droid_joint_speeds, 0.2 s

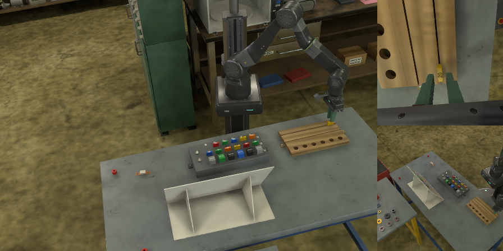R joints -60 45 79 0 55 136, 386 436 68, 0 0 -100, -97 -24 0, 20. Torso joints 501. Base. Camera 1976 -102 1406, -76 -8 -64, -2 100 -9

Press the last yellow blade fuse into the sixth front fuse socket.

[0.00, -0.01, 0.02, 0.00, -0.01, 0.00, 0.82, 0.000, 0.000, 0.000, 0.00]
